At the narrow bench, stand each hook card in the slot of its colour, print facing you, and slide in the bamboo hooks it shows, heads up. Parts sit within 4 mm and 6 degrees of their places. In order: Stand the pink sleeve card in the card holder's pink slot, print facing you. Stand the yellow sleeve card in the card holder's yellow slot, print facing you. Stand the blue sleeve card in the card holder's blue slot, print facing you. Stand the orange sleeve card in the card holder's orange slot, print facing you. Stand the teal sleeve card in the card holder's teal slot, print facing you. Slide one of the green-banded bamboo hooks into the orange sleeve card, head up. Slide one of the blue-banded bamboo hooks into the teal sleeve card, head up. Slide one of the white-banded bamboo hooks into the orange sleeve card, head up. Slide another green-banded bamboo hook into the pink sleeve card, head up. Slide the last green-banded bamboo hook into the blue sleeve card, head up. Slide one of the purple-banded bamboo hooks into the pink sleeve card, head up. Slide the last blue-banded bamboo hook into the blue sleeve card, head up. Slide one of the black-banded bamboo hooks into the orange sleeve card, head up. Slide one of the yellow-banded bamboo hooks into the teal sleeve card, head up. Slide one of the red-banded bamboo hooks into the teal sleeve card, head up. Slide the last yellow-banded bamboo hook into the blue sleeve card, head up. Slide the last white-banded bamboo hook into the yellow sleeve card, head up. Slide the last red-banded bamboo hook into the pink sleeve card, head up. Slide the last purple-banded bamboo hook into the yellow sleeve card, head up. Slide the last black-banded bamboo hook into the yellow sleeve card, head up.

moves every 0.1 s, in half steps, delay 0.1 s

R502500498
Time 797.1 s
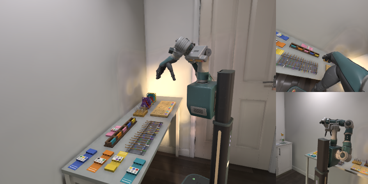C515 R541549513500600500422500563096t515488623i521606624m504606625r487607622l472604602e590507575

R502496498
R502490498e500490500
R502478498e500476500
R502466498e500464500
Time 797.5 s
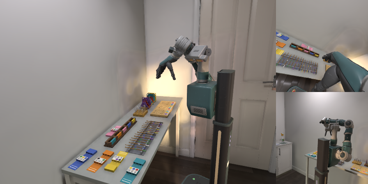C515 R541546513500600500422500563096t515488623i521606624m504606625r487607622l472604602e590505575

R502456500e500458500
R502448500e500456498
R502448498e500454498
R500450498e500454498
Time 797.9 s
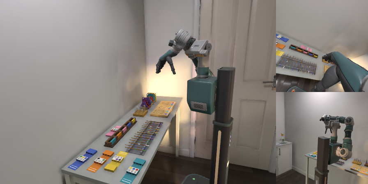C515 R541537513500600500422500563096t515488623i521606624m504606625r487607622l472604602e591497575

R500452498e500454500
R502454498e500454500
R502454498e500454500
R502454498e500454500
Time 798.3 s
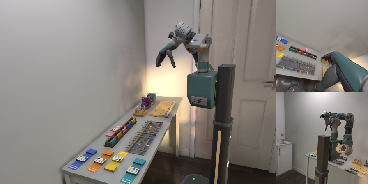C515 R541526513500600500422500563096t515488623i521606624m504606625r487607622l472604602e591488574

R502456498e500454500
R502456498e500454500
R502456498e500454500
R502454500e500454500
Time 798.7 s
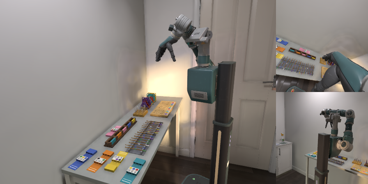C515 R541519513500600500422500563096t515488623i521606624m504606625r487607622l472604602e591478574

R502454500e500456500
R502456498e500456500
R502456498e500456500
R502456498e500456500
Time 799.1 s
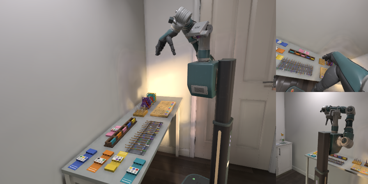C515 R541509513500600500422500563096t515488623i521606624m504606625r487607622l472604602e591469574

R500458498e500456500
R500458498e498456500
R502460498e498456500
R502464498e498456502
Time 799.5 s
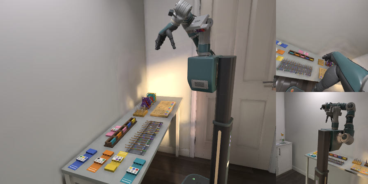C515 R541501513500600500422500563096t515488623i521606624m504606625r487607622l472604602e591461574

R502474498e498464502
R502486500
hold
hold
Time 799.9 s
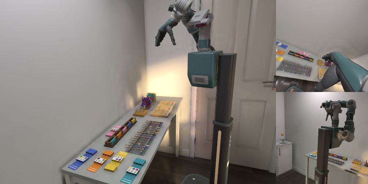C515 R541498513500600500422500563096t515488623i521606624m504606625r487607622l472604602e590456575

R502498498
hold
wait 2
B500504504
B500511510
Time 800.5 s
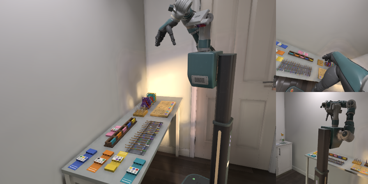C515 R541498512500600500422500563096t515488623i521606624m504606625r487607622l472604602e590456574

B500519517
B500526523
B500533528
B500539534
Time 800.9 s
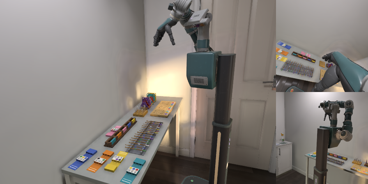C515 R536498501500600500419500558096t515488623i521606624m504606625r487607622l472604602e582456565

B499545539
B499549544
B498554548
B498558551
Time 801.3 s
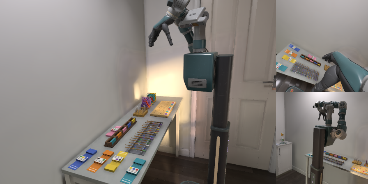C515 R528498473500600500412500547096t515488623i521606624m504606625r487607622l472604602e566456546

B498561554
B498563556
B498565558
B497566559
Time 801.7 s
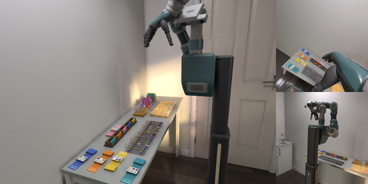C515 R523498438500600500405500532096t515488623i521606624m504606625r487607622l472604602e550456517

B497566559
B497565558
B498563556
B499560553
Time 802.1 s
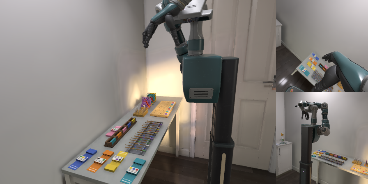C515 R524498407500600500402500518096t515488623i521606624m504606625r487607622l472604602e538456485

B499557550
B499553547
B498549544
B499543539
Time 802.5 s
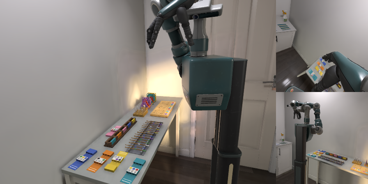C515 R529498375500600500400500504096t515488623i521606624m504606625r487607622l472604602e532456458

B499537533
B500531527
B500525522
B500518516
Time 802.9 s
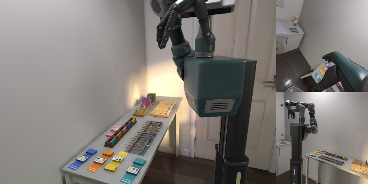C515 R533498360500600500400500496096t515488623i521606624m504606625r487607622l472604602e530456441

B500510509
hold
hold
hold
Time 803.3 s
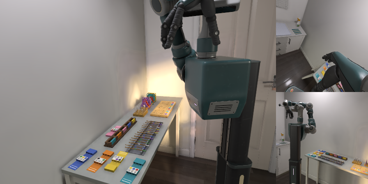C515 R534498358500600500400500495096t515488623i521606624m504606625r487607622l472604602e530456437

hold
hold
hold
Ri499500500m500496500
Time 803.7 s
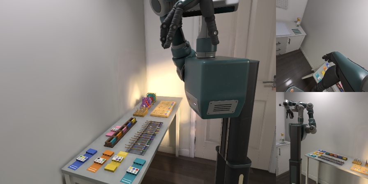C515 R534498358500600500400500495096t515488623i521606624m504606625r487607622l472604602e530456437

Ri497500500m500476497r500484501l500495502
Ri496500500m501449480r500456492l502471507
Ri495500500m502445456r502438465l506442491
Rm502466457r503453448l507442463
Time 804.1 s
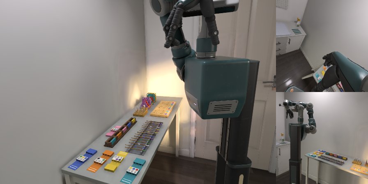C515 R534498358500600500400500495074t515488623i516605624m505548594r488549600l475557603e530456437

Rm501488474r502479458l505468455
Rm501498492l501493470
Rm500499495l500500490
Rr500500498l501500498
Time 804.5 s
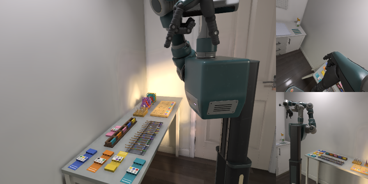C515 R534498358500600500400500495072t515488623i515605624m506544576r490539570l479538564e530456437

Rr500500498l501500498
Rr500500498
Rr500500498l500500498
Rl500500498
Rr500501499
Rr500501499
Rt500501500i500496501l500500499
R492510519499492496500t500506502i500488502e489496530
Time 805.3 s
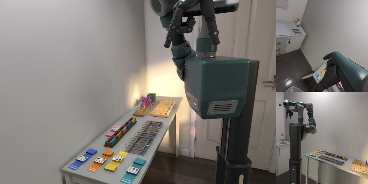C515 R534498358501600500400501495069t515489623i515603624m506543575r490540566l479539560e530456437

R476526544496484491500t500512501i500483501e461502565
R456544576493472484500t500515501i500486501e414522602
R443558600492464480500i500489500
R438570613491460477500t500510500i500488500
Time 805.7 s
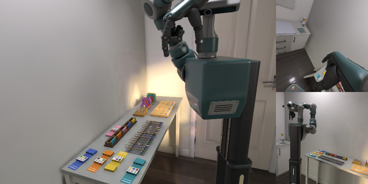C515 R527505370510599497403509478047t515503625i515586626m506543575r490540566l479539560e515460455

R440574614490460479500t500512500
R444574613490460481500t500511500i500496500
R447574609489460483500t500505499i500493499m500500499
R447576609489464485500t500498500i500499500
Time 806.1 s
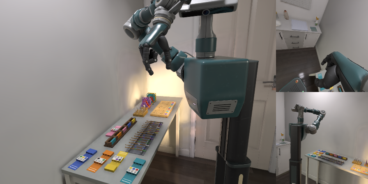C515 R515520393525597495415519451030t515515624i515577625m506543574r490540566l479539560e496482485

R447578609491466486500t500502500e491640650
R448578607490468488500t500511499i501491499m500500499r500500499l500501499
R449578608490468490500t500501500i500501500m500501500
R449578608489470493500t499500500m500500501r500500501l501500500
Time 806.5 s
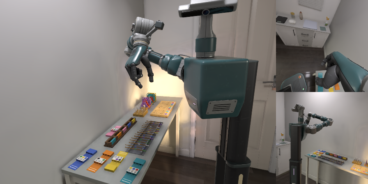C515 R502538418536593494432522430025t515518624i516573625m506544573r490540565l478539559e498510514

R449578608491472494500t500497500r500500501
R451578608491474496500
R451580608490474498500
R453580608491476502500
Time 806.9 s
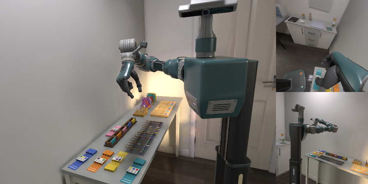C515 R493551437540592494445518419028t515517624i515577625m506543574r490540566l479539560e515530533

R454580607493478505500e591530551
R454580607494482507500
R456582607494482507500
R458582607496484509500
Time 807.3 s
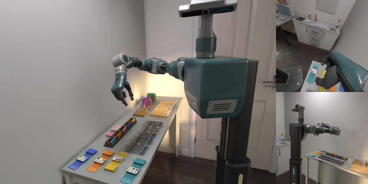C515 R483567459538592494455512411028t515517624i515577625m506543574r490540566l479539560e530535541

R458582607495486511500
R460582608497488516500
R460582608498488516500
R462582606500490518500
